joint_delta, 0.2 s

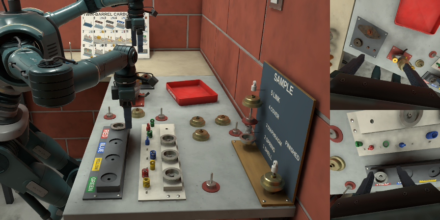R joints 97 76 -98 130 -89 87 -119, 338 -293 66, 0 1 -100, -13 -99 -1, 63. L joints 109 31 -91 92 -73 98 -118, 466 120 205, 0 0 -100, 0 -100 0, 110. Torso joints 340. Base. Camera 186 -1189 504, 27 87 -41, 96 -29 0

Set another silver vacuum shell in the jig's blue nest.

R498496500405500501434500 B500500500
